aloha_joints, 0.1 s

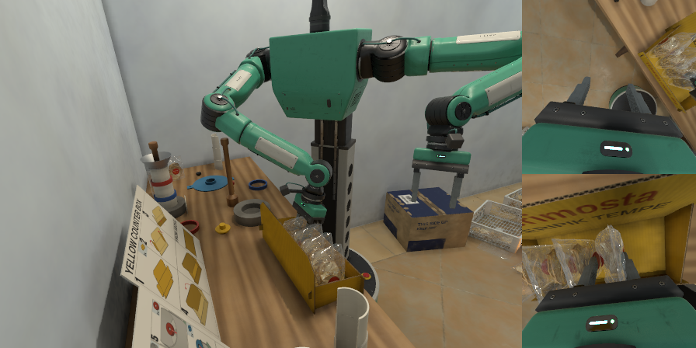R joints 75 -7 -118 85 -117 77 -41, 473 113 83, 25 -18 -95, -59 -81 0, 44. L joints 53 94 -73 132 -116 61 -131, 415 440 257, 30 1 -95, 5 -100 0, 69. Torso joints 779. Base. Camera 1131 438 621, -75 -52 -40, -54 84 -8
[0.923, 1.632, -1.282, 2.307, -2.030, 1.071, -2.288, 0.62, 1.314, -0.131, -2.054, 1.476, -2.036, 1.344, -0.712, 0.40, 0.779, 0.000, 0.000, 0.000]

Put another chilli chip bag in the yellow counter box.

[0.923, 1.632, -1.281, 2.307, -2.029, 1.071, -2.288, 0.62, 1.314, -0.130, -2.054, 1.475, -2.037, 1.343, -0.713, 0.40, 0.779, 0.000, 0.000, 0.000]
